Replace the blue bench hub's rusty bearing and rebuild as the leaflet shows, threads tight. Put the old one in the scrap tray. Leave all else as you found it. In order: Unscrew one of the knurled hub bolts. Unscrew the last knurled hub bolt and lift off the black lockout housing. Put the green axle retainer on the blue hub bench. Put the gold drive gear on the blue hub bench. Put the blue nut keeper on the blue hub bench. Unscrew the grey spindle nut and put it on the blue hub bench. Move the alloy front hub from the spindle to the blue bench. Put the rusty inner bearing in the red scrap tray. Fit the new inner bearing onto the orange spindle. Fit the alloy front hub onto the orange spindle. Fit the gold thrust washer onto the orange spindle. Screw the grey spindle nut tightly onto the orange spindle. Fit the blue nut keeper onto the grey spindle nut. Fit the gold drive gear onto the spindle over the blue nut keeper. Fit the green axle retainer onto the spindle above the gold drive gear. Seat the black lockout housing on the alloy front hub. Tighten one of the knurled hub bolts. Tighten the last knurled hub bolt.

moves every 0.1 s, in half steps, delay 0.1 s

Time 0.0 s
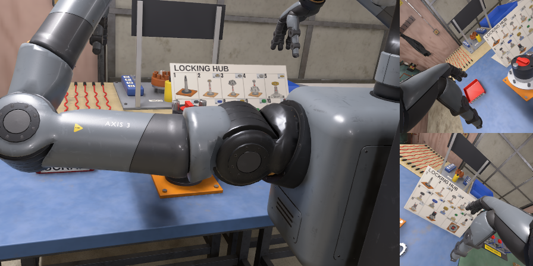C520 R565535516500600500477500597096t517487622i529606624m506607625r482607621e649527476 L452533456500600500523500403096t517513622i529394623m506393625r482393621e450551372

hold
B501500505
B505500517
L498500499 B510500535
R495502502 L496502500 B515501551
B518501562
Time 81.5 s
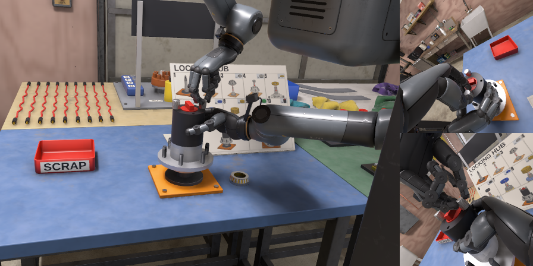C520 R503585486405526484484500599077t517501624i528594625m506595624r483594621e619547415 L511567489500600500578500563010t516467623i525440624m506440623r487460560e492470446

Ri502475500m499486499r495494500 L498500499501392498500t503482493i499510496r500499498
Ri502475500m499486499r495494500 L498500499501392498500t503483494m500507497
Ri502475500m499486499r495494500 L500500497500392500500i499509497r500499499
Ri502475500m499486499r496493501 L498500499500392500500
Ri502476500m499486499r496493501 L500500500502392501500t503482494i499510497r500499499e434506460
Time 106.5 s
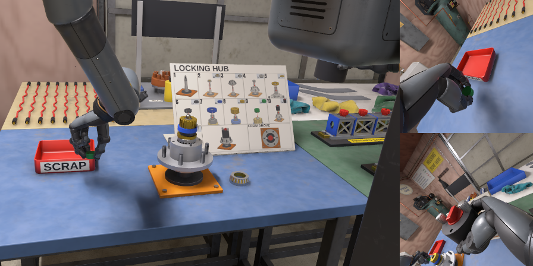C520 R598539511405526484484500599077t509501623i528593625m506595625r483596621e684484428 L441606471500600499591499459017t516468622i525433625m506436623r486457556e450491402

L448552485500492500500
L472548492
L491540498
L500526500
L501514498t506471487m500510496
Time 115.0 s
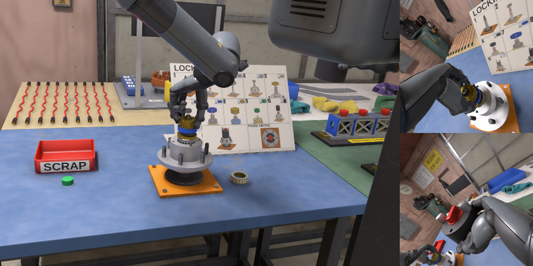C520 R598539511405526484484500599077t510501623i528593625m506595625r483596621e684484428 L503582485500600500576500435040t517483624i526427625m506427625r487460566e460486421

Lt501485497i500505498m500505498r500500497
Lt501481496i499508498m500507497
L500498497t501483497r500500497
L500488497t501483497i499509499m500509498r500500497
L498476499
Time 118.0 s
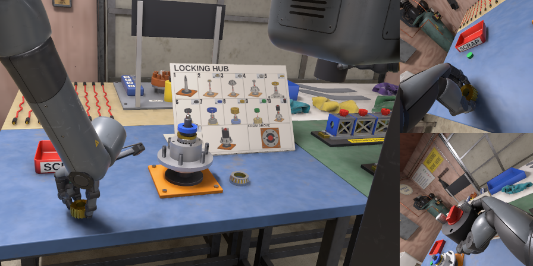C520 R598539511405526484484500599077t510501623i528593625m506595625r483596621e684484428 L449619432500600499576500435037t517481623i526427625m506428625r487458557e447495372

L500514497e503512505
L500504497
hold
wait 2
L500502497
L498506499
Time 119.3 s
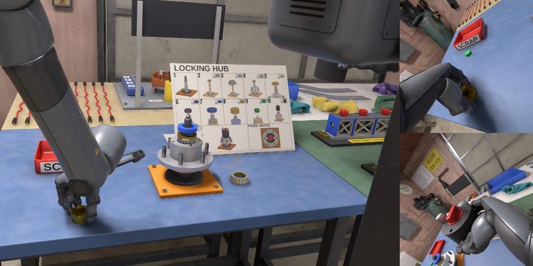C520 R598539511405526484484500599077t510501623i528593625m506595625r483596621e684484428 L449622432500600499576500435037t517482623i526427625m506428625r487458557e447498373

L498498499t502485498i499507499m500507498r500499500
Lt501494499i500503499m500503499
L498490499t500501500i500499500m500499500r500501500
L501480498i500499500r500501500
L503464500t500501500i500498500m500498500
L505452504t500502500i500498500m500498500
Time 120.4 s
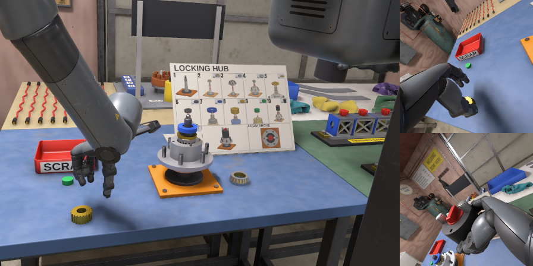C520 R598539511405526484484500599077t510501623i528593625m506595625r483596621e684484428 L457606440500600500576500435062t517493624i527415625m506414625r487459561e445490373

L568450562r500500504e500496547
L566450561r500500503e503498552
L566450561e505498554
L566450561e508500556
L565450562e512502560
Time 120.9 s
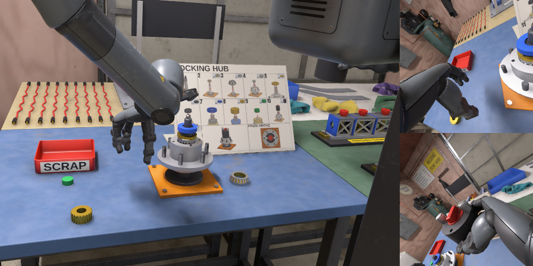C520 R598540511405526484484500599077t510501623i528593625m506595625r483596621e684484428 L475593458500600499576500435067t517495624i527412625m506411625r487460567e446489386

L567450564e515500563
L567450564e518498565
L566448561501500498500e523496566
L565450560e525496563
L559456554e528500557
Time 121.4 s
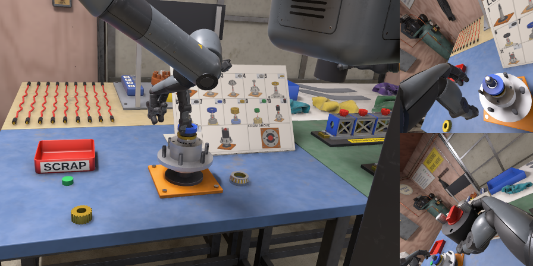C520 R598540511405526484484500599077t510501623i528593625m506595625r483596621e684484428 L493579476500600500576500435067t517495624i527412625m506411625r487460567e451489404

L549468544e527502549
L531496529
L516526516
L505544504
L500546497
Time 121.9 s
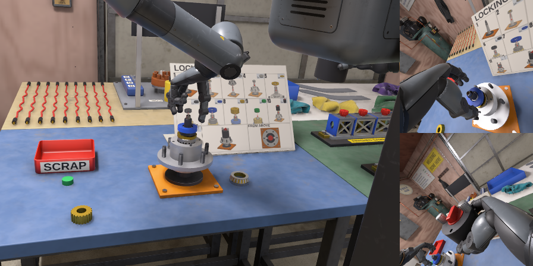C520 R598540511405526484484500599077t510501623i528593625m506595625r483596621e684484428 L503578485500600499576500435067t517495624i527412625m506411625r487460567e457491415

Rt508542495r501495500 L498536496
L500524497e506508505
L500512497
hold
hold
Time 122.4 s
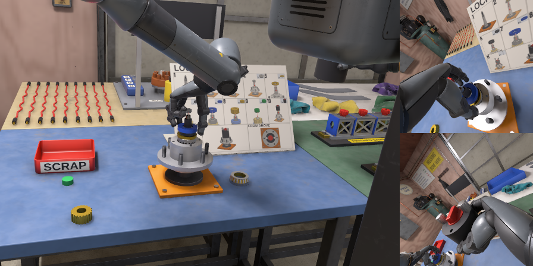C520 R598540511405526484484500599077t509501623i528593625m506595625r483596621e684484428 L503585485500600500576500435067t517495624i527412625m506411625r487460567e459496416

hold
hold
hold
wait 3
L497498497t500495500i499505500m500505500
hold
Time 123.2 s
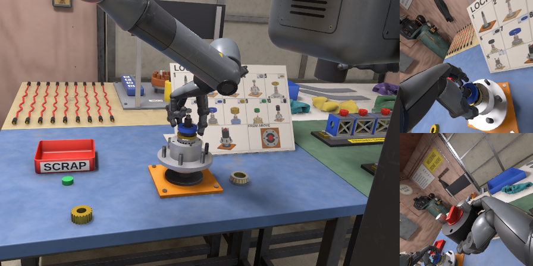C520 R598540511405526484484500599077t509501623i528593625m506595625r483596621e684484428 L503585485500600500576500435067t517495624i527412625m506411625r487460567e459496416

Lt500495500i500505500m500505500
Lt500495500i500505500m500505500
Lt500496500i500505500m500505500
Lt500496500i500505500m500505500
Lt500496500i500505500m500505500
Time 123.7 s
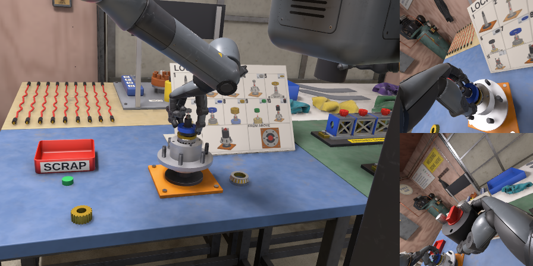C520 R598539511405526484484500599077t509501623i528593625m506595625r483596621e684484428 L503585485500600500576500435052t517488624i527420625m506419625r487460567e459496416

Lt500496500i500505500m500505500
Lt500501500i500499500m500505500
Lt500499500i500501500m500501500
Lt500494500i500503500m500502499r500500499
Lt501489499i500505499m500504498r500500497
L501494496t501489498i500505499
L500486497t501489498i499506499m500506498r500500497
L500470497t500490499m500507499r500500497
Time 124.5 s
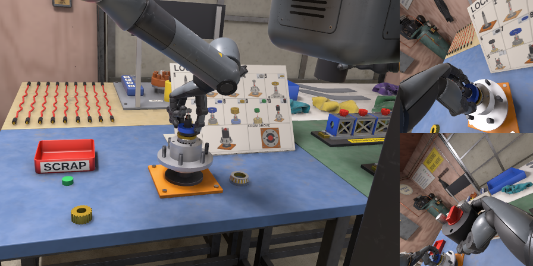C520 R598540511405526484484500599077t509501623i528593625m506595625r483596621e684484428 L503585485500600500576500435045t517485624i526422625m506423624r487460564e459496416

L500450497i499507499r500500497
L496438499m500506499r500500497
L485436503e484460491
Rt510542496r501494500 L462452508t501488499i500505500r500500497e482460485
L431480517e479470475
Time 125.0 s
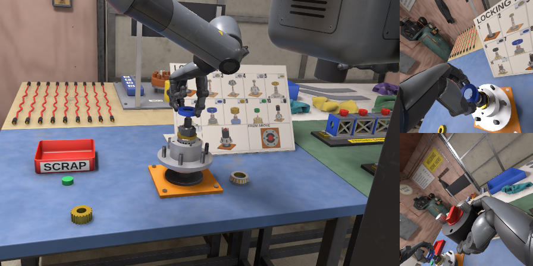C520 R598539511405526484484500599077t509501623i528593625m506595625r483596621e684484428 L501572485500600500576500435045t516485624i526424624m506424625r487460560e456489414

L408498522e480478470
L399504524r500499499e482482469
Rr501493501 L397508523e485486472
L400514523e490494478
L410526521r500499499e494506485
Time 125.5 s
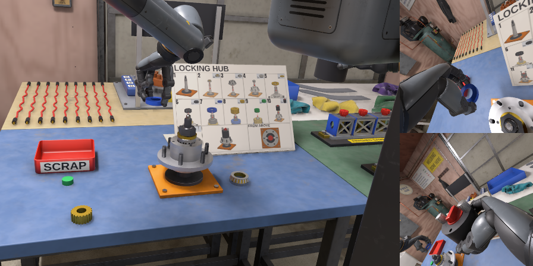C520 R598539511405526484484500599077t511501623i528593625m506595625r483595621e684484428 L478571491500600499576499435045t517485624i526423625m506424625r487459558e451482406

L422540518e501520496
Rt507543495r501494500 L439552514e506526505
L455560510e511534512
L472564505e512536510
L483568501e515540510
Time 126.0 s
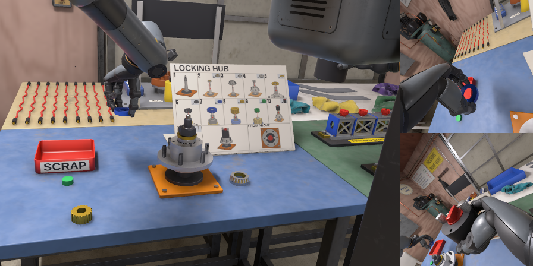C520 R598540511405526484484500599077t510501623i528593625m506595625r483596621e684484428 L458583497500600499576499435045t517485624i526423625m506424625r487458557e451488406

L491570498e518544510
L498572496
L500572497
L500570497
L500570497e531548513
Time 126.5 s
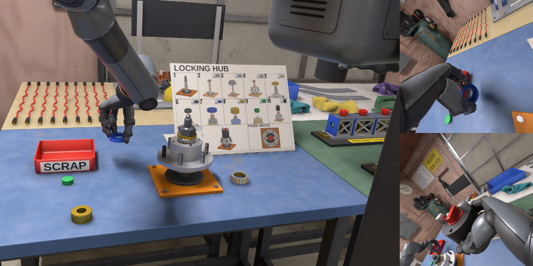C520 R598539511405526484484500599077t509501623i528593625m506595625r483596621e684484428 L456603497500600499576499435045t517485624i526423625m506424625r487458557e457500409

L500568497e534546515
L501558498e534544513
L501546498e529536509
L500530497
L500518497
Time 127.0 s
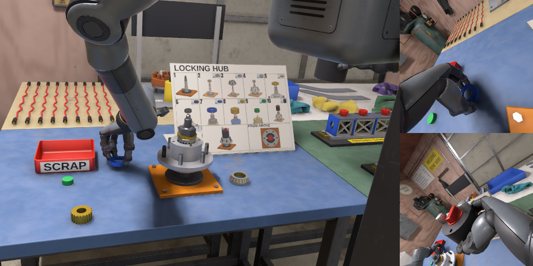C520 R598540511405526484484500599077t509501623i528593625m506595625r483596621e684484428 L456620497500600499576499435045t517485624i526423625m506424625r487458557e466512413

L500508497
hold
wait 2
Lt501494500i500503500m500503500
L498498499t501500500i500499500m500501500
L498492499t500501500m500499500
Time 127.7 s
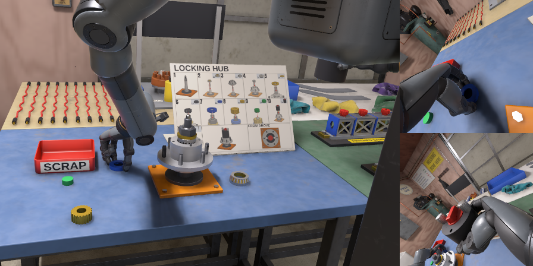C520 R598539511405526484484500599077t509501623i528593625m506595625r483596621e684484428 L456622497500600500576500435045t517485624i526423625m506424625r487458557e467514413

L500482497t500501500i500498500m500498500
L504466495t499502500i500498500m500497500
L506454490t500503500i500497500m500497500
L521450475t500508500i501492500m500491500r500501504e463460482
L535450461t500506500r500501505e462460476
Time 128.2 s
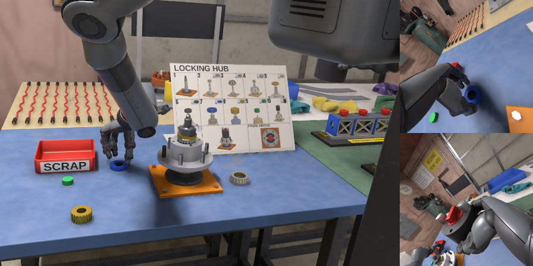C520 R598540512405526484484500599077t509501623i528593625m506595625r483596621e684484428 L457616496500600500576500435051t517488624i527420625m506421625r487458557e463510411

L545446449r500501505e463462466
L553440446r500501506e466462466
L561436446r500501505e472464471
L567434454e480468480
L570432470r500500502e488472493
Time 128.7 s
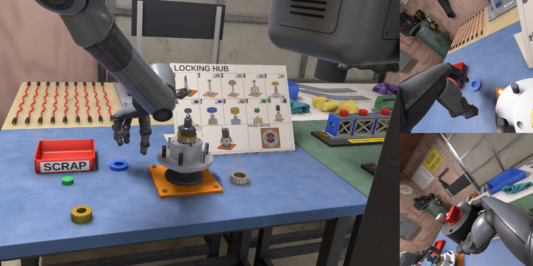C520 R598539511405526484484500599077t509501623i528593625m506595625r483596621e684484428 L470600484500600500576500435064t517494624i527413625m506413625r487460565e453499402

L574434484e496480507
L578434500e503482524
L579436512
L575440516
L570448517
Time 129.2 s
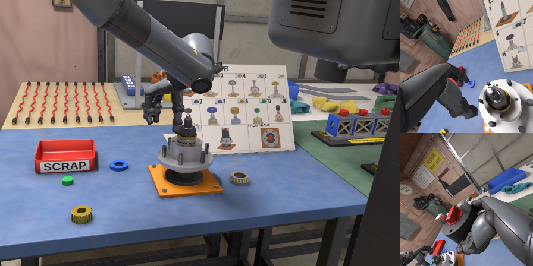C520 R598539511405526484484500599077t509501623i528593625m506595625r483596621e684484428 L490582481500600500576500435064t517494624i527413625m506413625r487460567e452493405

L555468515
L539494509e520506532
L519522505e516512521
L506540500e514520509
L498536496
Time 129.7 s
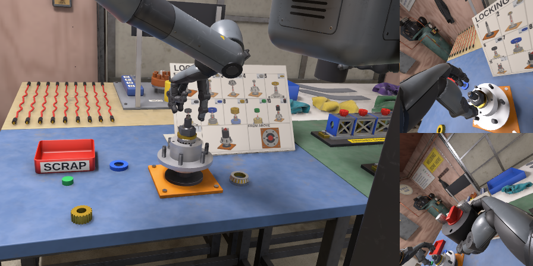C520 R598540511405526484484500599077t509501623i528593625m506595625r483596621e684484428 L503575485500600500576500435064t517494624i527413625m506413625r487460567e457495414

L497524497
L500512497
hold
hold
hold
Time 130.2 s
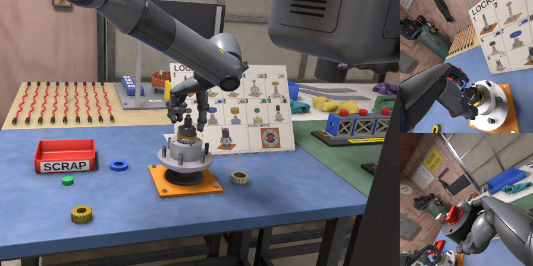C520 R598539511405526484484500599077t509501623i528593625m506595625r483596621e684484428 L503582485500600500576500435064t517494624i527413625m506413625r487460567e458498414

hold
Le502472520
Le506442539
L500498500e513430547
L500498500e520430548
Le525436545
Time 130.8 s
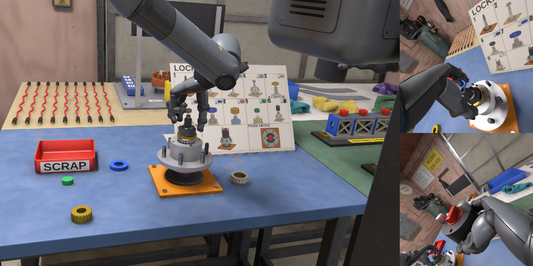C520 R597539511405526484484500599077t509501623i528593625m506595625r483596621e684484428 L503583485500600500576500435064t517494624i527413625m506413625r487460567e460488420

Le531434544
L500498497e536436544
Le540438539
Le535456530
hold
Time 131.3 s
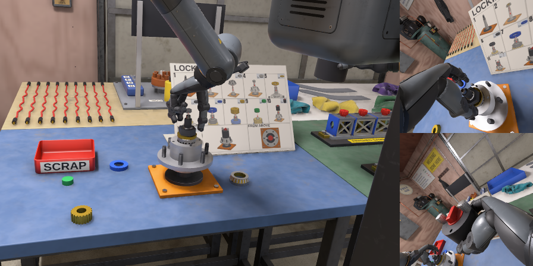C520 R598539511405526484484500599077t509501623i528593625m506595625r483596621e684484428 L503582485500600500576500435064t517494624i527413625m506413625r487460567e469470432

L500498497
hold
hold
hold
hold
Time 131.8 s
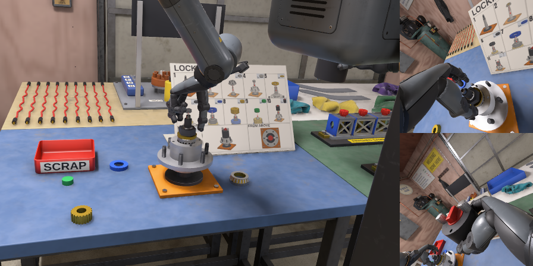C520 R598539511405526484484500599077t509501623i528593625m506595625r483596621e684484428 L503582485500600500576500435064t517494624i527413625m506413625r487460567e471468434

hold
L500500497500530500500t500497500i500503500m500504500e469512474
L498500496500562500500t500496500i500504500m500505500e440526444
L495502493500586500500e423534420
L494502495501602498500t500501500i500499500m500501500e432520419
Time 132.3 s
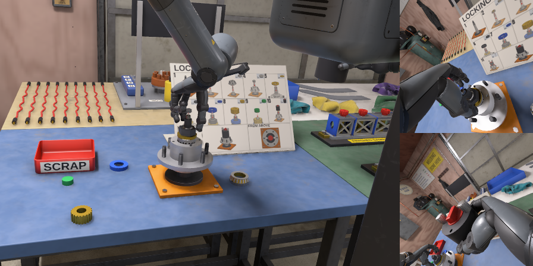C520 R598540512405526484484500599077t509501623i528593625m506595625r483596621e684484428 L504582485500600499559499419060t517492624i527416625m506416625r487460567e464471428

L494500498501608498500t500497500i500502500m500502500r500500499e455496439
L497500497501610498500t500499500i500501500m500500499r500499500
Rt510542496r501493501 L501502498501612498500i500501500m500502500r500499500
L500504497500612500500t500494499i500503499m500503499r500500499
L495504496500610500500t500499500i500500499m500499500r500501500e494540485
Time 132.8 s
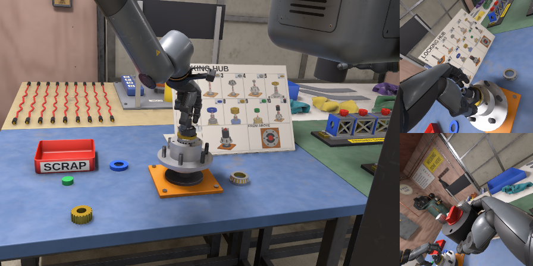C520 R598539511405526484484500599077t510501623i528593625m506595625r483596621e684484428 L503583485500600500464500407055t517490624i527418625m506418624r487459566e453473413

L494502495498610499500
L492502494498610499500t500502500i500498500r500500501
L497502497498610499500
Rt507542495 L502502501500610500500
L503500503500610500500
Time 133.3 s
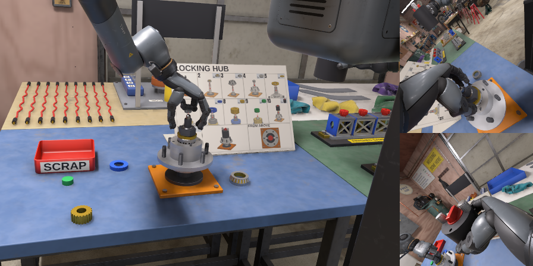C520 R597539511405526484484500599077t511501623i528593625m506595625r483595621e684485428 L502584484500600500401500484055t517489624i527417624m506417624r487460567e457483418

L502500501500610500500
L501500498499612502500
L500500497499612502500
L501500498499610502500
L501500498499610502500
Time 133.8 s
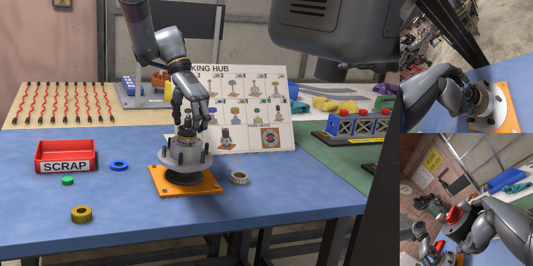C520 R598540511405526484484500599077t510501623i528593625m506595625r483595621e684485428 L502585485500600500437500578055t517489623i527417624m506417624r487460567e477489436

L501500498499610502500e555494531
L501500498499610502500
L501502498500610500500e522476514
L501500498502612501500
L500500497502610501500e504458508
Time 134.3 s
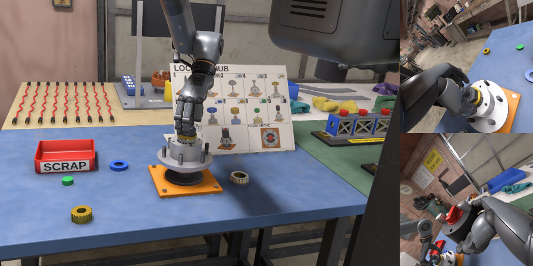C520 R598540512405526484484500599077t510501623i528593625m506595625r483595621e684485427 L502586485501600500535500594055t517489623i527417624m506417624r487460567e489486444

L498502496499610502500e492464501
L500502497499608502500e481468495
L501500498502608501500e474466491
L500500500502608501500
L500502497502608501500
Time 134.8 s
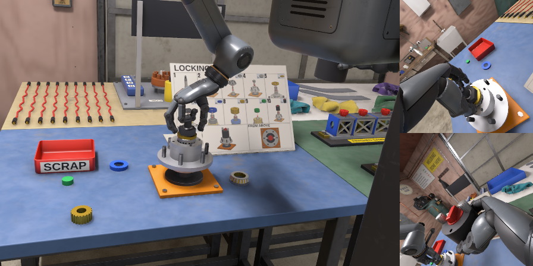C520 R598539511405526484484500599077t510501623i528593625m506595625r483595621e684485428 L502586485500600499599500516055t517489623i527417624m506417624r487460567e486476443

L500500497500604500500
L500500497500590500500
L500500497500572500500
L500502497500540500500
L497500497
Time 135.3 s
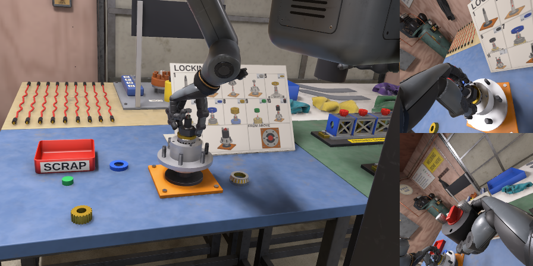C520 R598539511405526484484500599077t510501623i528593625m506595625r483595621e684485428 L503587485500600499573500432055t517489623i527417624m506417624r487460567e483463441

hold
hold
hold
Rt507542495r501494500
Lt500494500i499505500m500505500
hold
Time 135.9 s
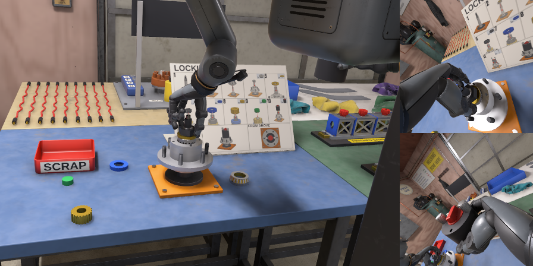C520 R598539511405526484484500599077t510501623i528593625m506595625r483595621e684485428 L502587485500600499570500429055t517489623i527417624m506417624r487460567e483463441

L501500498i499505500m500505500
Lt500496500i500505500m500505500
Lt500496500m500505500
L500498497500498500500i500504500m500505500
L500498497500494500500t500496500i500504500m500505500
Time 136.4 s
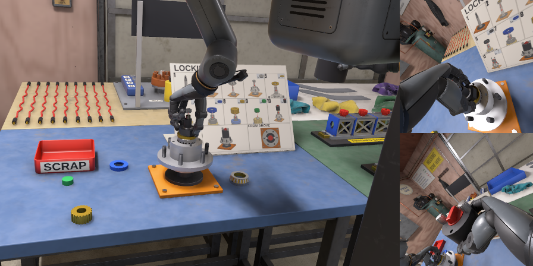C520 R598540511405526484484500599077t508501623i528593625m506595625r483596621e684485428 L503587485500600499570500429041t517482624i526424624m506425624r487460567e483463441

L500500497501492498500t500496500i500499500m500499500
Rt510542496r501493501 L500500497501472498500t501500500i500499500m500501500
L500498497500442500500t502486497i500506499m500507498r500500498
L498500499500416500500t503472492i499515497m500516495r500500497
L500500500500400500500t504462486i498520495m500521492
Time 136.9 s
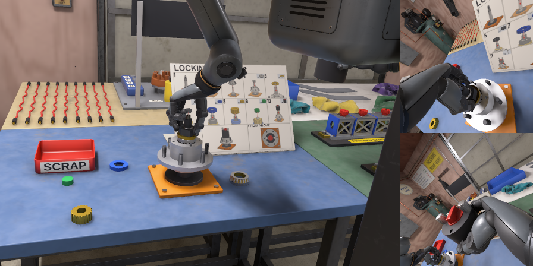C520 R598539511405526484484500599077t509501623i528593625m506595625r483596621e684485428 L503587485500600500581500442038t516480624i526425624m506425625r487460567e484466442

L499498502500392500500t507463486m500517493r500500497
L497498500500388500500t512462486i498520495m500518494r500500497
L497498497500388500500t515462486m500519493
L496498499500390500500t515462485r500500497
L494498500500390500500t511462485m500517493
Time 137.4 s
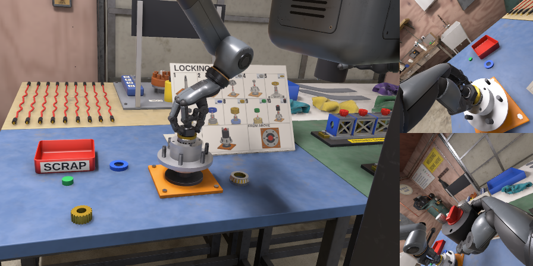C520 R598540512405526484484500599077t510501623i528593625m506595625r483595621e684485427 L503587485500600500594500534031t511476623i526428624m506430624r487460562e487482443

L493500502500390500500
L492500501502390501500i498521494r500499497
L490500499502392501500
L490500497502392501500
L490500494502390501500
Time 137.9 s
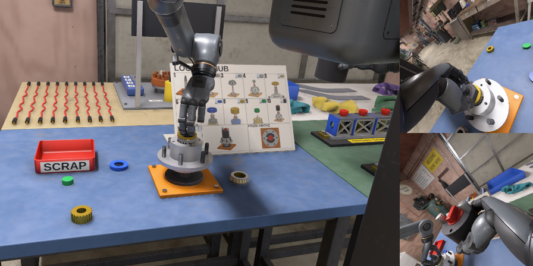C520 R598540512405526484484500599077t510501623i528593625m506595625r483595621e684485427 L504587485500600499508501600031t517477623i526427625m506432624r487459558e487496440

L490500494500390500500r500499499
L491500492500390500500
L492500491502390501500
L493500489502390501500
L493500489500390500500
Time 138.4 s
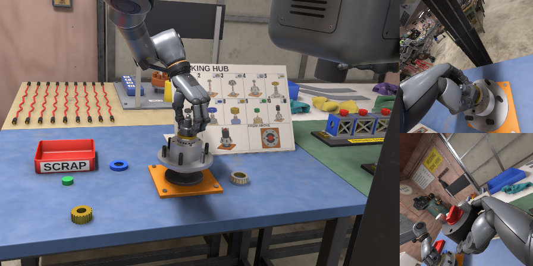C520 R598540512405526484484500599077t510501623i528593625m506595625r483595621e684485428 L503587486500600500424500565031t517477623i526427625m506432624r486458557e471501427

L495500488500390500500
L497500487500390500500e438484412
L499500489502392501500
L502500488502402501500
L503500490501422498500
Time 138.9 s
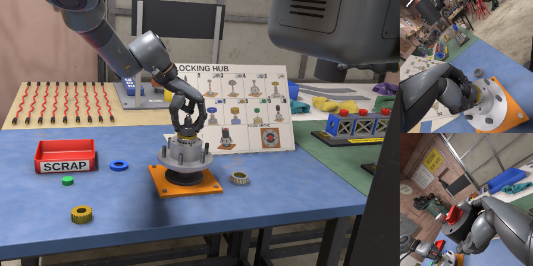C520 R597540512405526484484500599077t510501623i528593625m506595625r483595621e684485428 L502587486499600499410499457031t517476623i526427625m506431624r486458556e454498405

L505500491501436498500e489426519
L509500492500440500500
L514500493500448500500
R506496500 L515500494501456498500e568378612
L512498495500458500500e578406597
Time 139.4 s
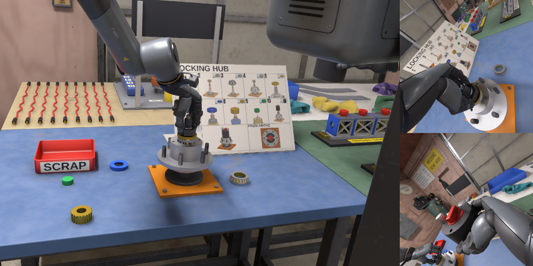C520 R597539511405526484484500599077t510501623i528593625m506595625r483595621e684485428 L502587485500600500453500412031t516477623i526428625m506431624r486458556e454476415

L511498496499458502500t506462485i498520494m500517493e567444570
Rt507543496r501494500 L510498498502458501500e542470538
L510498498502446501500e529488524
L508498499502430501500e529496527
L507498501502418501500e519510521
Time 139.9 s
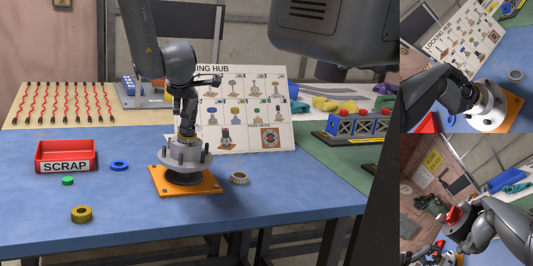C520 R598539511405526484484500599077t509501623i528593625m506595625r483596621e684485428 L502587485501600500496500400030t512477623i526429624m506431624r486458556e468462430

L506498502502406501500e500546506
Re500504497 L506498502502396501500e481580489
Re500496503 L504498501499392502500e478610479
R499496502t510543496r501493501 L502498501497394500500e501602493
L502498501499402502500
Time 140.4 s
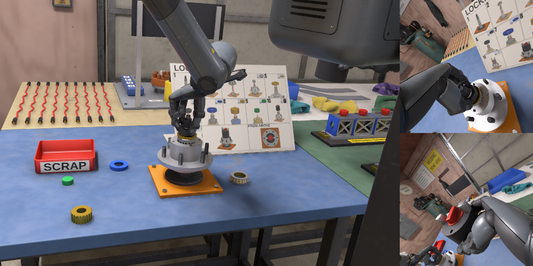C520 R598539511405526484484500599077t508501623i528592625m506595625r483596621e684485428 L503587485501600500577500436030t511477623i526429624m506431624r486458556e467477430

L503498500500418503500
L503498500502452501500
hold
hold
hold
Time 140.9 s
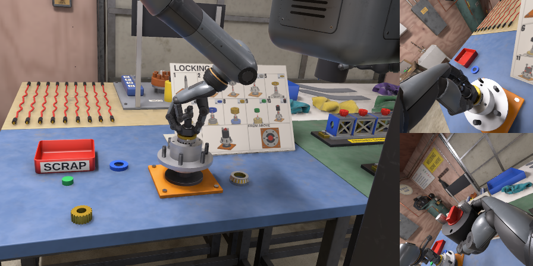C520 R598539511405526484484500599077t509501623i528592625m506595625r483596621e684485428 L503587484500600500599500490030t512477623i526429624m506431624r486458556e471489432

Lt505474493i499513497m500511496
L500498503t501494499i500503499m500503499
L500498503500502500500t500501500i500499500m500499500
L500498500500504500500t500501500i500499500m500499500
L500498500500508500500t500502500i500499500m500498500
